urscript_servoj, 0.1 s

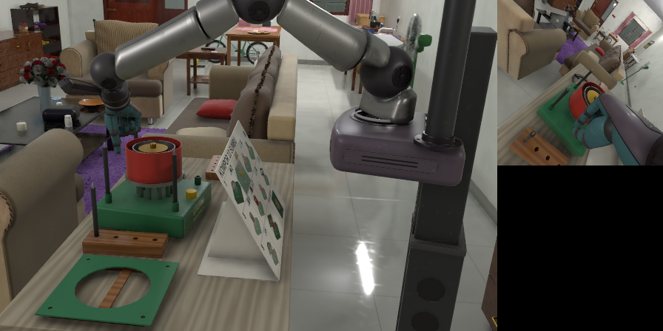R joints -41 64 -35 63 -7 60 97, 664 136 260, 0 0 -100, 34 -94 0, 0, tips 15 39 124, 17 51 126, 6 44 68, -10 41 61, -22 40 55. Torso joints 858. Base. Camera -3 1185 666, 28 -89 -35, -95 -31 3
servoj([-0.7109, 1.1154, -0.6134, 1.0978, -0.1169, 1.0515, 1.6856])
rq_move(255)
set_thumb([0.015, 0.039, 0.124])
set_index([0.017, 0.051, 0.126])
set_middle([0.006, 0.044, 0.068])
set_ring([-0.010, 0.041, 0.061])
set_little([-0.022, 0.040, 0.055])
set_torso([0.858])
set_base([0.000, 0.000, 0.0000])

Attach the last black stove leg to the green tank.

servoj([-0.6921, 1.1558, -0.6044, 0.9934, -0.1085, 1.1134, 1.6837])
rq_move(200)
set_thumb([0.015, 0.020, 0.124])
set_index([0.015, 0.077, 0.127])
set_middle([0.006, 0.044, 0.074])
set_ring([-0.011, 0.041, 0.065])
set_little([-0.021, 0.040, 0.056])
